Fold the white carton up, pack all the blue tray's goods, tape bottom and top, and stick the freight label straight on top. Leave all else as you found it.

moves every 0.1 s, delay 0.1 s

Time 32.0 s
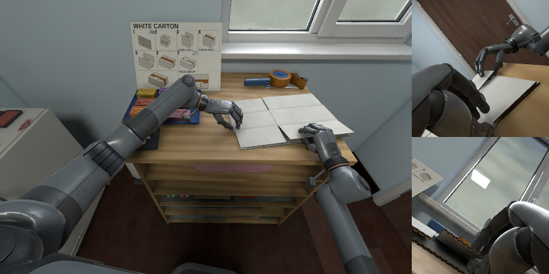C548 R590620359488553584493415552006t517534623i524557625m506556625r487554621e586620221 L528619373554584491417555514013t517468624i525438625m506439625r486438621e436590309

Rt499504500i500495500r500499500
Rt500505499i500497499m500498499r500499500
Rt502518493i499491496m500495497r500497499
Rt504530486i499485492m500491494r500495498
Rt505531484i499483491m500490494r500494497
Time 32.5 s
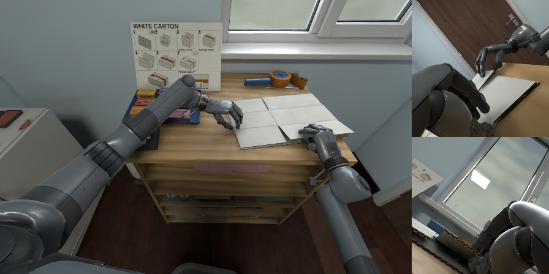C548 R590619359488552584493415552000t517538623i524554624m506554625r487553621e586620221 L528619373554584491417555514013t517468624i525438625m506439625r486438621e436590309

Rt505531485i499482491m500488494
Rt505530485
hold
hold
hold
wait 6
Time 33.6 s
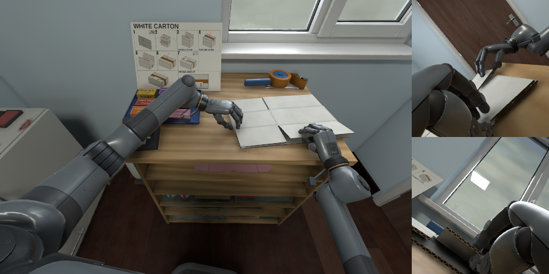C548 R590619360488552585492414551000t517538622i524554624m506554625r487552621e586620222 L528619373554584491417555514013t517468624i525438625m506439625r486438621e436590309

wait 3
R500499500
R500494499
R499487499501500500500
R497481499502500500500
R494475499502500501500 L499500500
R492472498502500501500 L498500500
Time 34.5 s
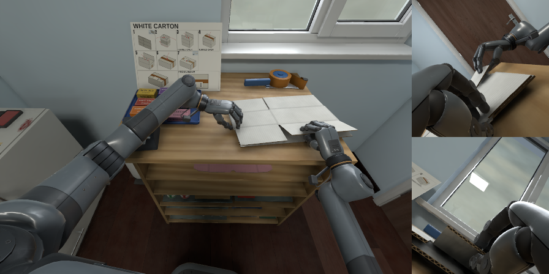C548 R590613359488550586492414550000t517539622i524553624m506553625r487552621e588619221 L528619373554584491417555514013t517468624i525438625m506439625r486438621e436590309

R490470498503500501500 L497500499m500499500
R487470498504500502500 L496500499
R483468497504500503500 L494501499
R480468497503500503500t506530485i499484492 L493501499
R477469497 L495501499
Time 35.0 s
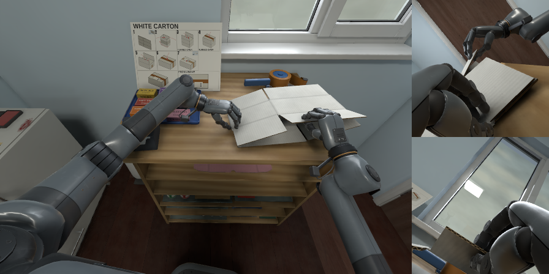C548 R583596358487545588495411545000t516538622i524552624m506553625r487553621e591618221 L525618372554584491417555514014t517468624i525438625m506438624r486438621e434591308

R474471497501500503500
R471474496500499503500
R468478496499499503500 Lm500499501r500499500
R465482497499499503500
R464487497500500503500 L502506500499501501500m500497502r500496502
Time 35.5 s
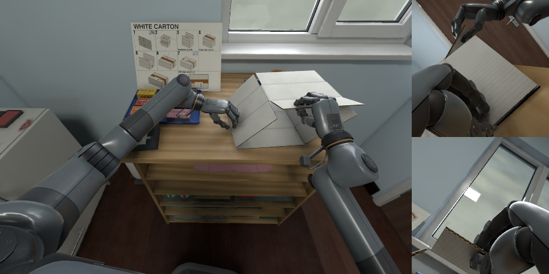C548 R568582356486544589498410544000t516538622i524552624m506553625r487553621e596615225 L524617373554584492418555515012t517468624i525439625m506441623r486441620e433591309

R462492498e494505511 Lm500496503
R461497498499499502500e493506511 Lm500495503r500495502
R462505498 Lm500494503r500496501
R463512498t507530485i499485493r500495498 L503504499r500496501
R466520498 L497503498m500495501
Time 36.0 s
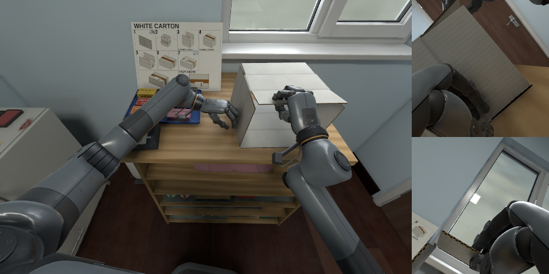C548 R549577353486542590500409542000t517538623i524552624m506554625r487553620e587620229 L524618373554583492418555515013t517468624i525439625m506439625r486439621e433591308

R471525499 L492502498r500496501
R474528500 L489501498m500496500r500501500
R478530501m500486493r500494497e475506490 L488500499
R482530502t504531484i499482491m500487494r500496498e480504490 L488500499m500497500r500502499
R486530502e487502492 L490500500r500501499
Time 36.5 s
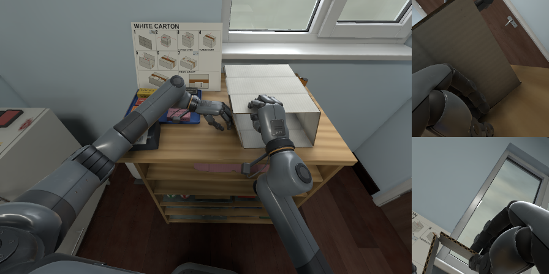C548 R533584351486540591499408540001t517538623i524554624m506557625r487555621e569625224 L518619371554584491418555515015t517468624i525439625m506436626r486437622e429592307

R490521502 L493501501m500502499
R494511500 L495500500m500503499
R501503500498500500500 Lm500503499
R509495502498500498500 L498500500
R520486504499500496500
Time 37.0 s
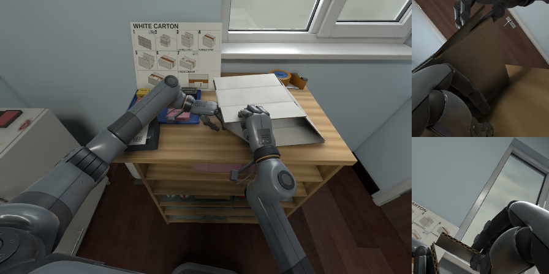C548 R530590351485542589499410543000t516539622i524553624m506555625r487556621e570625223 L514618371554584491417554515014t517468624i525439625m506438625r486438621e427592305

R529478505499500496500
R535476505500500497500 L501496500500500501500
R539479504500500498500 L502491500501500504500
R541485505 L502483499501500507500e494486507
R541489505 L502477499502500509500
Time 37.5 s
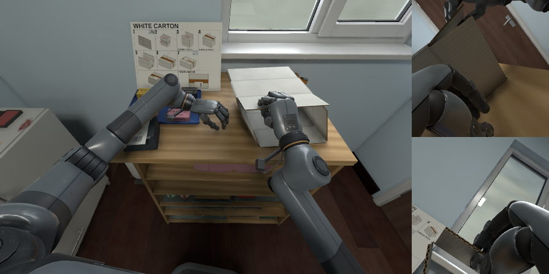C548 R547579353487543589494410543000t517539622i524553624m506554625r487554620e593617228 L514616371550586491415551515014t517468624i525439625m506438624r486438621e425589307

R533494505 L501474500502500511500
R523498504 L501476500502500511500
R512500502t506530485 L501481500501500508500
L500489500501500505500
R500502501 L500495500
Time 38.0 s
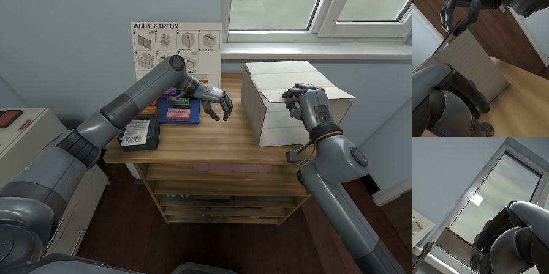C548 R560576355487543589494410543000t517539622i524554624m506554625r487554620e598613227 L514604371535594494408535516014t517468624i525439625m506438624r486438621e423581311

hold
hold
hold
R499498504498501499500 L494498501499498501500
R499493509495501499500 L485496502499496501500
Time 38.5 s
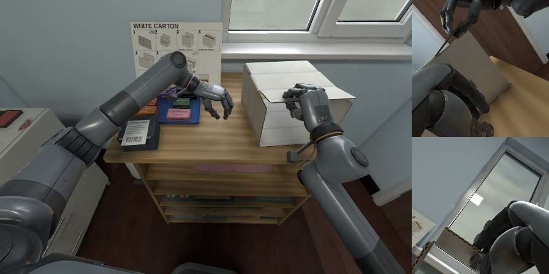C548 R560576356487544589494410543000t517539622i524553624m506554625r487554620e600612228 L513603371533594495407534515014t517468624i525439625m506438624r486438621e423580311

R498485515492500499500e539464528 L472492503500492502500
R498477519489500499500e544451537 L460488503500489504500
R498473521487500498500e538444541 L452485504499487504500
R497472522487499497500t506530485i498481491m500490495r500499500e529442539 L449484504499486504500
R498472520487497497500 L449484504499486505500
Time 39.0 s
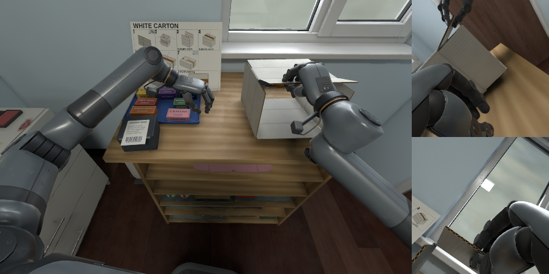C548 R560564367489563577491422562000t518539622i524554624m506554625r487553620e618588246 L489596373527596501404527493014t517468624i525439625m506438624r486438621e406576303

R500473515487494497500 L450485504499486505500
R502475510488490496500 L450484503499486505500e471482479
R502477505489486496500 L451483503500486505500e473479479
R501480500490483497500r500498499 L459483502500488504500
R502482498491483497500 L467482500499491502500
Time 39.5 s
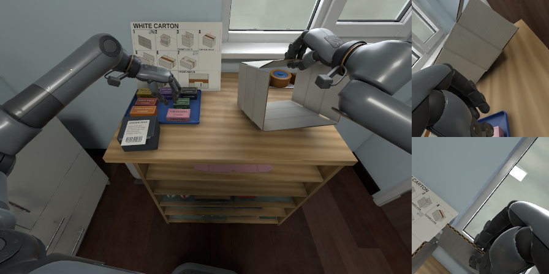C548 R561554371480577560473437572000t518539622i524554624m506553625r487552620e626556252 L465588375519598506407520470014t517468624i525439625m506438624r486438621e391567292

R502484496492483497500 L475479498499494502500
R502487493494482497500e499476499 L483477495500496501500
R499490488495480497500e499494502 L489473492
R497493483495479497500e498503507 L493470491
R496493480496478497500 L496469491500500499500
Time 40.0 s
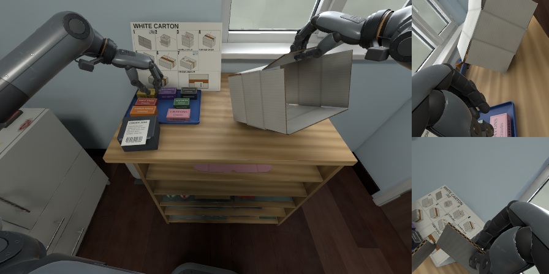C548 R561548365467585541445447565000t518540622i524554624m506553625r487551619e626544252 L456574372517598507409519464014t517468624i525439625m506438624r486438621e387560287

R494494480497478497500 L496469490
R492495480497478496500 L496469490e496486495
R490496480497478496500 L496471491500500499500e496486495
R487496480497478495500 L496477492
R484497481497478494500 L497484495
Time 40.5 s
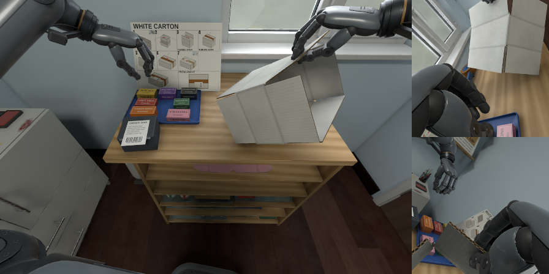C548 R556546354460589522420454539000t518540622i524554624m506553624r487551619e624549259 L454559367519598508409520464014t517468624i525439625m506438624r486438621e385553285

R480497483497479494500 L499491498
R475498486497482493500
R468500490497487491500
R460501495497491489500i498479490m500491496
R456502499497495489500e480488527
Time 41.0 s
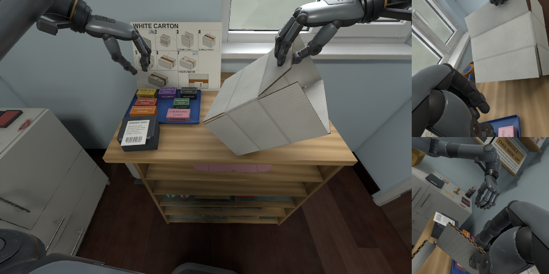C548 R541545346469595506406469516000t518540622i524554625m506553625r487551619e616547273 L454556366519598508409520464014t517468624i525439625m506438624r486438621e385553285

R455504503498497490500e479488525
R457507505499499491500e478489524
R460510506499500492500
R463512506499500493500
R467514506499500494500
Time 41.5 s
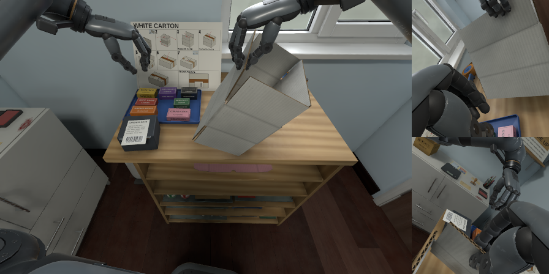C548 R517548349486599502402486514000t518540622i524555625m506553625r487551619e603541287 L454556366519598508409520464014t517468624i525439625m506438624r486438621e385552285

R470515506500501495500
R474515505500501495500
R479514504500500496500
R482514504500500496500
R484514504500500496500
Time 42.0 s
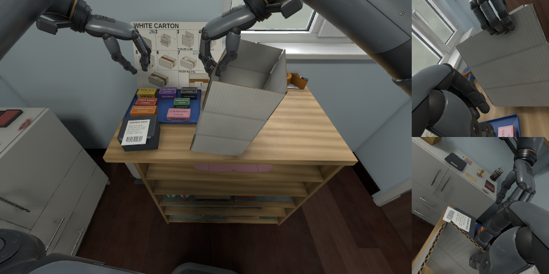C548 R505554351493600501401493514000t518540622i524554625m506553625r487552619e594540294 L454556366519598508409521464014t517468624i525439625m506438624r486438621e385552285

R484513504500500497500e489498506
R484509503500501498500t505528486r500496499e489497506
R484508502500501497500e489497505
R486507501500500497500
R491504501
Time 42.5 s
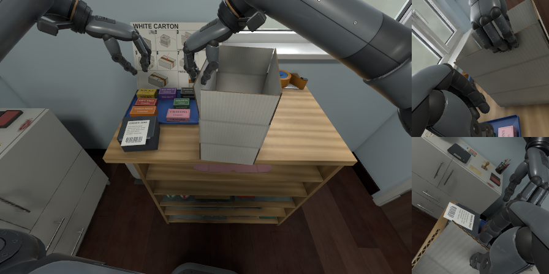C548 R496560352500600500401500514000t518540622i524554625m506554625r487553620e587539297 L454557366519598508409521464014t517468624i525439625m506438624r486438621e385553285

R495503501i498479489r500495498
hold
hold
L500500500
hold
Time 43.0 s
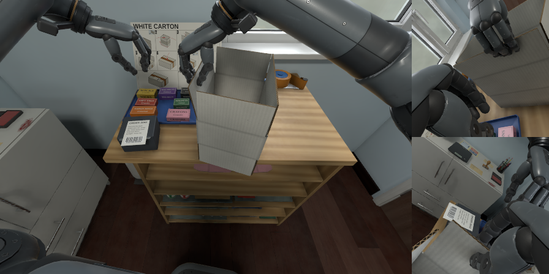C548 R495561352500600500401500514000t518540622i524554624m506553625r487553620e585539298 L454557366519598508409520464014t517468624i525439625m506438624r486438621e385553285

Rt503519491i499486493m500492495
Rt501505500i501508500m500505499r500500499
Rt498465504i504543499m500535501r498520503
Rt496437494i507566488m500564492r495553498
Rt499433487i506560483m500565484r494566488
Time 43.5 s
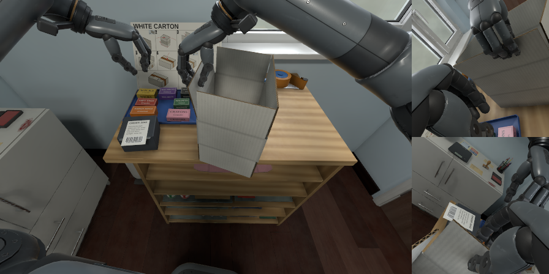C548 R495561352500600500401500514062t516511626i528593624m506587627r485575624e585540298 L454557366519598508409520464014t517468624i525439625m506438624r486438621e385553285

Rt502453481r495555481
Rt502477486
Ri501507495m500508494
Rt500495496r500504497
Rt500498498
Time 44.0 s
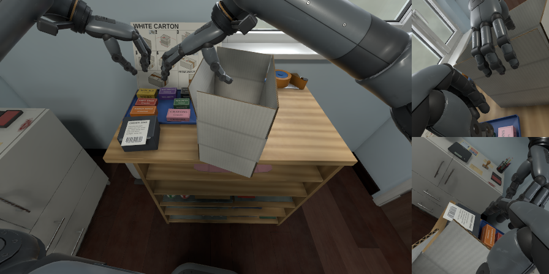C548 R495561352500600500401500514096t517464607i532629607m506630608r480630605e586540298 L454557366519598508409520464014t517468624i525439625m506438624r486438621e385553285

R500497500t500507507i499495505m500493506r501494505 L501498503
R500492500t500510508i499489509m500489509r501490509 L504495508
R501483499t500508505i500494504m500496503r501494505 L509490516
R501472499t500500499i500499501m500499501r500499501 L514484528
R506465496t500502501i500498502m500497502r500497502 L518480537501499500500
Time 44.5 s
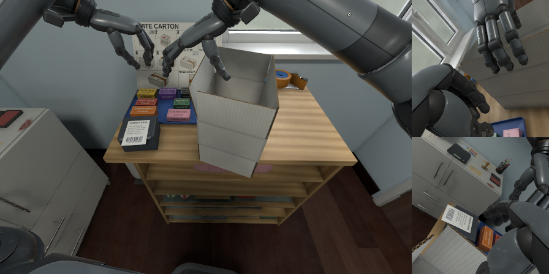C548 R495554352500600500401500514096t517472614i531622612m506624613r480623611e584536298 L457552373519598507409521464014t517468624i525439625m506438624r486438621e391553294

R513462492t500507504i500496503m500496502 L521477542
R522461487t500499500i500498501m500499501r500498502e510482491 L522476541501499500500
R530461482t500502502i500498501m500499500r500499501e517483487 L521477538
R529468482t500508504i500494503m500497501e517488487 L517481530
R521478487t500499500i500499501m500499501 L511487521501499500500
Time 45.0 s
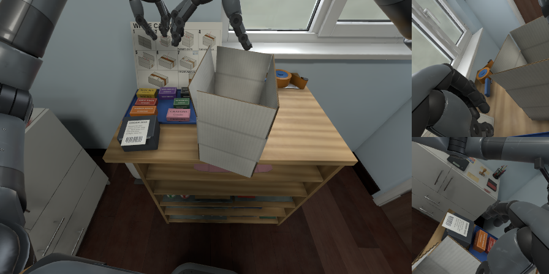C548 R507533345499600501401499515096t517476617i530618615m506620615r481620613e590528293 L468540394519598507410521463014t517468624i525439625m506438624r486438621e412545312

R511489493t500503501i500498501m500499501 L505493512
R503496497t500495497i500503499m500501501 L500498506
Rt500502501i500499501m500499500
Rt500496498i500502499m500501500
hold
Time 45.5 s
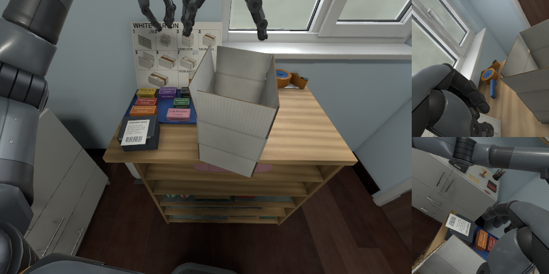C548 R510530343500600500401500515096t517476617i530618616m506620616r481620613e592527291 L469539397519598508410521462014t517468624i525439625m506438624r486438621e416543314

Rt500497498m500501500
R500499500
R499499500
hold
hold
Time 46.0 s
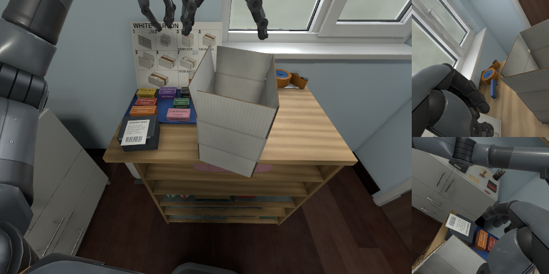C548 R510530343500600500401500515096t517476616i531619615m506620616r481620613e592527291 L469539397519598508410521462014t517468624i525439625m506438624r486438621e416543314

hold
R500498499 L500498499
R500494499e500494500 L500494499e499493499
R500488500e500487500 L500488500e499486499
R500483500e500482500 L500482500e500482500
R500478499e499480501 L500478499e501479500
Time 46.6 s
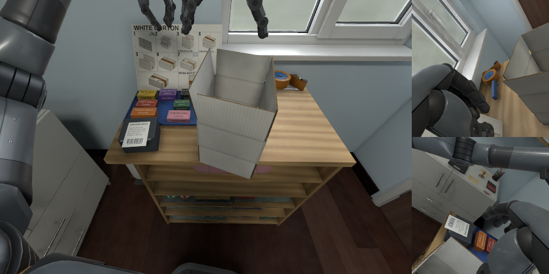C548 R510530343500600500401500515096t517476616i531619615m506620616r481620613e592526291 L469538397519598508410521462014t517468624i525439625m506438624r486438621e416542314

R500475499e498478501 L500475499e502477501
R500477500e499478500 L500477500e501478500
R500480500e500480500 L500480500e500480500
R501481500e500481500 L500481500e500481500
R500482500e500481500 L500481500e500481500
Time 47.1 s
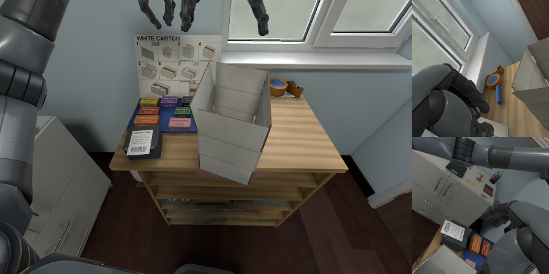C548 R510528343500600500401500514096t517476616i531619615m506620616r481620613e591526291 L469537397519598508410521462014t517468624i525439625m506438624r486438621e416541314

R500482500e500482500 L500482500e500482500
R500482499e500482500 L500482499e500482500
R500483499e500483500 L500483499e500483500
R500484500e500484501 L500484500e500484500
R500482500e500482501 L500483500e500483500
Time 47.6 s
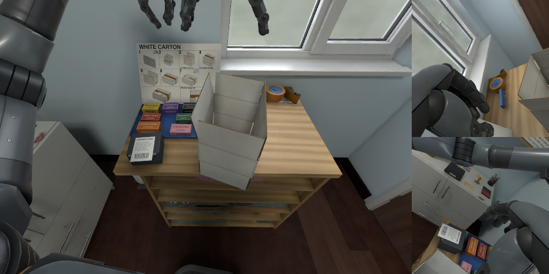C548 R510528343500600500401500515096t517476616i531619615m506620616r481620613e591526292 L469537397519598508410521462014t517468624i525439625m506438624r486438621e416541314

R500481500e500480500 L501481500e500481500
R500481500e500480500 L500480500e500480500
R501481499e500481500 L500480499e500480500
R500482499e500483500 L500482499e500483500
R500482500e500483501 L500482500e500483500
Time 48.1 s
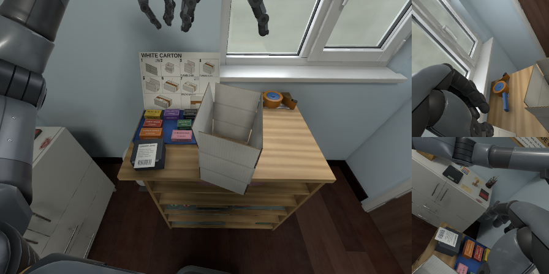C548 R510528343500600500401500515096t517476616i531619615m506620616r481620613e591526291 L469537397519598508410521462014t517468624i525439625m506438624r486438621e416541314

R500482500e500481501 L500482500e499481500
R500485500e502482500 L500485500e498483499
R500490500e502486500 L500490500e498488499
hold
R500499500
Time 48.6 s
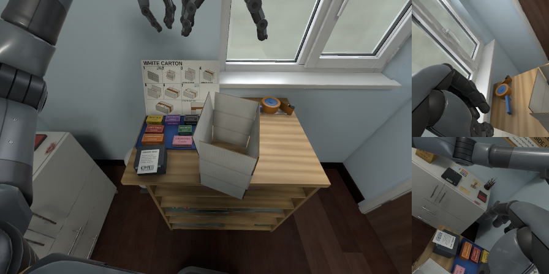C548 R510531343500600500401500515096t517476616i531619615m506620616r481620613e592527292 L469539397519598508410521462014t517468624i525439625m506438624r486438621e416543314

hold
hold
hold
R502504498501503500500t500495497i500502498m500503498r500503498 L506503499500499501500
R503510498501508500500t500490491i501508493m500508493r499507494 L512508500
